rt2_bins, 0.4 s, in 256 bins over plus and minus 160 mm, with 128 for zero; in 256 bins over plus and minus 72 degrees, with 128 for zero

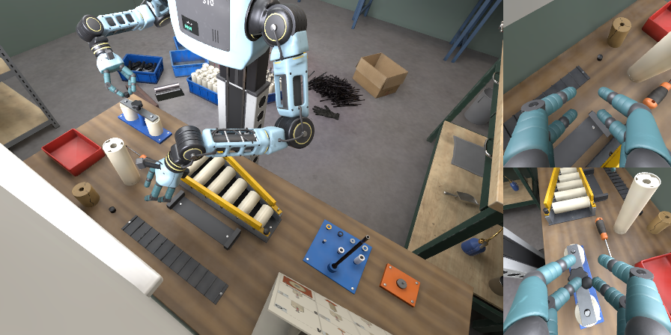R 277 -252 946, 16 64 -75, 97 -25 -1, 30, tips 19 -23 131, 19 23 131, -19 14 130, -19 -15 130. L 501 113 901, 42 -38 -82, -66 -75 1, 29, tips 19 23 131, 19 -23 131, -19 -22 131, -19 23 131. Base. Camera 688 527 1555, -53 -29 -80, -56 83 7

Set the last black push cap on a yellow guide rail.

0 150 192 111 128 128 136 187 128 128 128 128 128 128 128 128 128 128 128 128 172 67 104 128 128 139 187 128 128 128 128 128 128 128 128 128 128 128 128 128 128 128
